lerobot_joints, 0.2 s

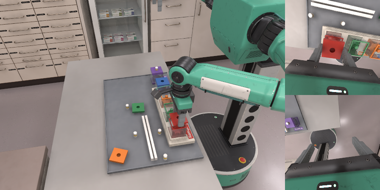R joints 123 61 -93 124 -62 102 -114, 416 -268 317, 0 0 -100, 0 -100 0, 110. L joints 106 71 -106 117 -86 86 -138, 493 380 126, 0 0 -100, -3 -100 0, 55. Torso joints 665. Base. Camera 709 896 716, -12 -74 -66, -98 19 -3
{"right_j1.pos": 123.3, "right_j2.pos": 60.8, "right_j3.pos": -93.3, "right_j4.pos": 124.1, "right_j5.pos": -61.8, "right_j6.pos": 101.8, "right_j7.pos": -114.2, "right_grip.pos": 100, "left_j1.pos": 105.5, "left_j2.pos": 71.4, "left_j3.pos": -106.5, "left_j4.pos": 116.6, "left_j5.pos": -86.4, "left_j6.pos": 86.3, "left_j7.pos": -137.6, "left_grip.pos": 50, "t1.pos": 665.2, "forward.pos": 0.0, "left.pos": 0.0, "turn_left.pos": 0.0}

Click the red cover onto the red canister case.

{"right_j1.pos": 123.2, "right_j2.pos": 60.8, "right_j3.pos": -93.3, "right_j4.pos": 124.1, "right_j5.pos": -61.9, "right_j6.pos": 101.8, "right_j7.pos": -114.2, "right_grip.pos": 100, "left_j1.pos": 106.9, "left_j2.pos": 71.1, "left_j3.pos": -109.1, "left_j4.pos": 116.5, "left_j5.pos": -86.5, "left_j6.pos": 84.8, "left_j7.pos": -137.5, "left_grip.pos": 40, "t1.pos": 665.8, "forward.pos": 0.0, "left.pos": -0.1, "turn_left.pos": 0.0}
